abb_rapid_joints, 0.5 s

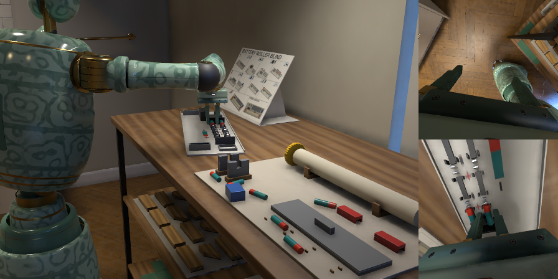R joints 99 52 -87 89 -128 108 141, 572 -317 32, 0 0 -100, -67 74 0, 24. L joints 112 90 -81 132 147 -128 89, 361 381 128, 0 0 -100, 0 -100 0, 110. Torso joints 206. Base. Camera -699 -1231 442, 77 56 -30, 59 -81 -1
T_ROB_R: MoveAbsJ [99.3,51.7,-86.6,89.1,-127.9,108.3,140.8], vmax, fine, tool0;
T_ROB_R: g_MoveTo 23.6;
T_ROB_L: MoveAbsJ [111.5,90.0,-80.8,132.4,146.6,-127.6,89.0], vmax, fine, tool0;
T_ROB_L: g_MoveTo 110.0;
Set_torso [206.3];
Set_base [0.0,0.0,0.0];

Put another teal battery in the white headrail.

T_ROB_R: MoveAbsJ [104.3,67.8,-87.0,102.1,-126.7,113.1,130.2], vmax, fine, tool0;
Set_base [0.1,0.0,0.0];
